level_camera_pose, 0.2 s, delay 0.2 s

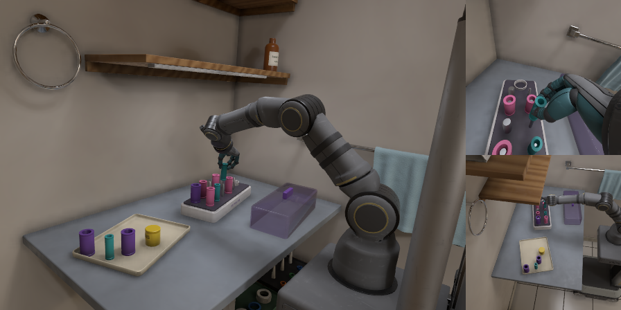R -11 298 1086, -26 87 41, 85 0 53, 15, tips 12 24 104, 18 52 105, 3 53 105. Base. Camera 466, 1 23 97, 100 -6 0
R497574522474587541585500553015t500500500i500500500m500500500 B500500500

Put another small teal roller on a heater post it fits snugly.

R497579522476590537585500553000t502510498i500494498m501496499
